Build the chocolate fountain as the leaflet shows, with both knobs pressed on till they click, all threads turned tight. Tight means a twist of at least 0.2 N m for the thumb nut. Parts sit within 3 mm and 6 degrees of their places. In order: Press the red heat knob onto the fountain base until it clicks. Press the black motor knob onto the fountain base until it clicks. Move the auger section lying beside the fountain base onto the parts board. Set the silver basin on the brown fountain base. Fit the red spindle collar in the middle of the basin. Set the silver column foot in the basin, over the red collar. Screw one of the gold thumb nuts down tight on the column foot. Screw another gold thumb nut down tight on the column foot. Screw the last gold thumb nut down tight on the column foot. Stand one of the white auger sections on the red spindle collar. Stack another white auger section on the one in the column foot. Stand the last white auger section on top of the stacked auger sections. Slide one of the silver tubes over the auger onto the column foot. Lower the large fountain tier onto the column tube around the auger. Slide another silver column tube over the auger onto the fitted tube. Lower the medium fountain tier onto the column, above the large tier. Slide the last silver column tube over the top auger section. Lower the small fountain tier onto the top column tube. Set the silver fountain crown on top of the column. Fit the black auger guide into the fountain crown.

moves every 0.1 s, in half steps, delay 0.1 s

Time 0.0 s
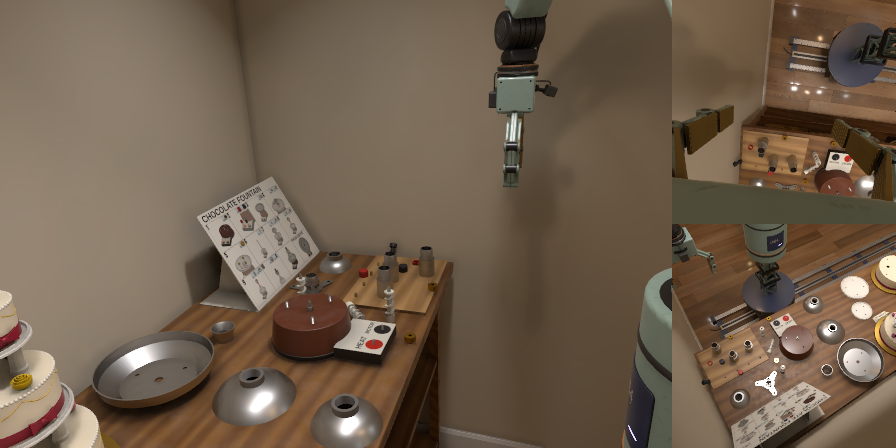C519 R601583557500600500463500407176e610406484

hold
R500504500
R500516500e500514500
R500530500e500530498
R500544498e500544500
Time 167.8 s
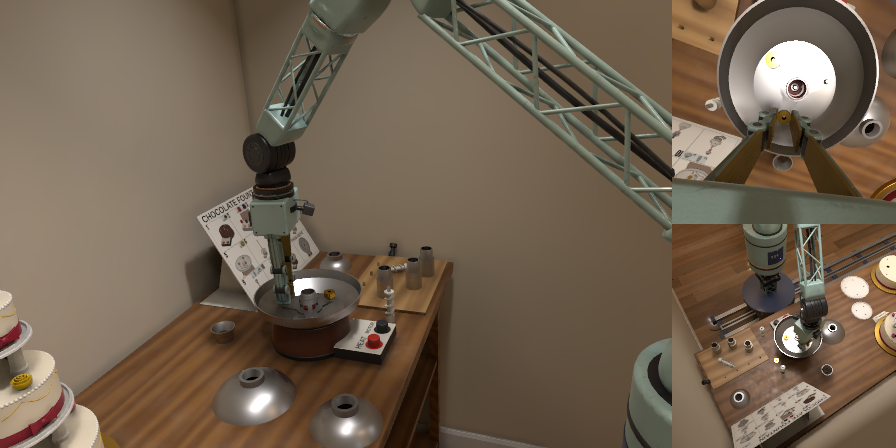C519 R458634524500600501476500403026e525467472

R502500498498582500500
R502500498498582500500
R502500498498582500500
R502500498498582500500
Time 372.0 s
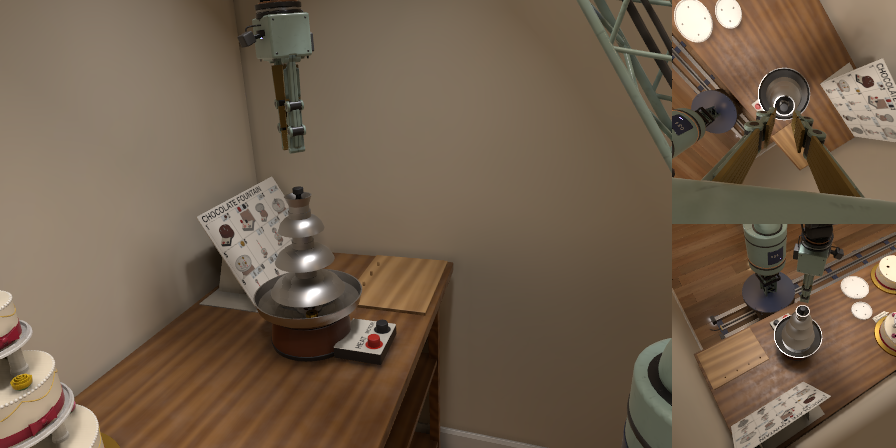C519 R472544519500600500460500592033e560431445

hold
hold
hold
hold
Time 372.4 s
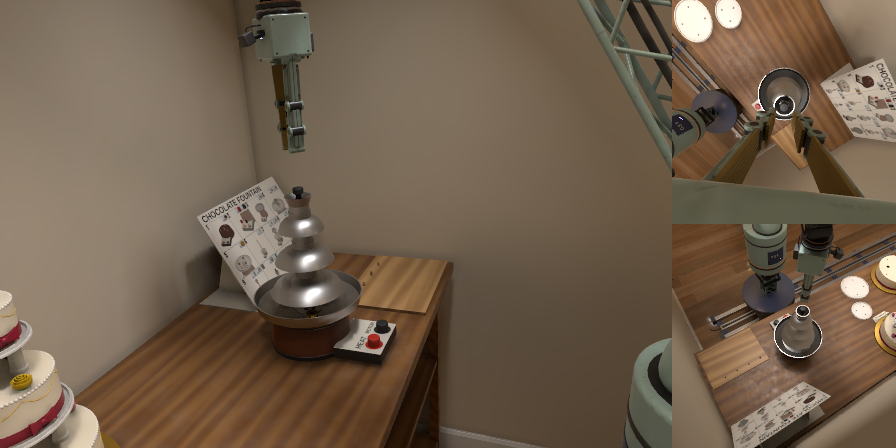C519 R472544519500600500460500592033e560431445

done
